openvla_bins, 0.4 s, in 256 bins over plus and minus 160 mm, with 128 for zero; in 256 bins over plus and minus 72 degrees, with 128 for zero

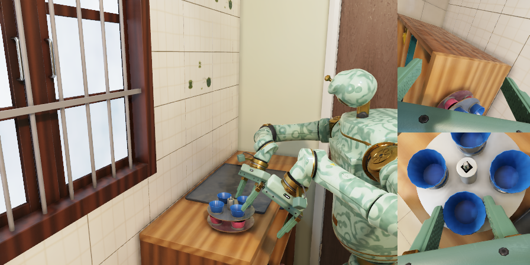R 169 246 1209, -40 91 -8, -58 -19 79, 54. L 177 242 900, -53 77 34, -80 -59 9, 110. Base. Camera 609, -1 -97 -23

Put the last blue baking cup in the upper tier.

128 128 128 128 128 128 160 128 128 128 128 128 128 255 128 128 128
